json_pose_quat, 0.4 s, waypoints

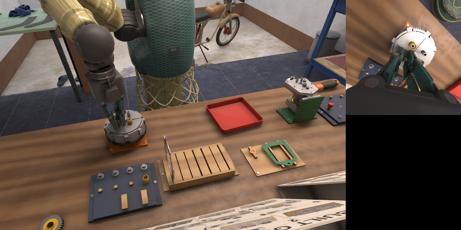R 744 -344 103, 0 0 -100, -26 96 0, 12. Base. Camera 1266 -307 529, -73 19 -65, 29 96 -4
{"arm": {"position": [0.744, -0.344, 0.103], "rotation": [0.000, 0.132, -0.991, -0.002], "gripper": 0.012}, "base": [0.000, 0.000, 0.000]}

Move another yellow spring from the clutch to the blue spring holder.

{"arm": {"position": [0.744, -0.344, 0.123], "rotation": [0.001, 0.132, -0.991, -0.002], "gripper": 0.009}}
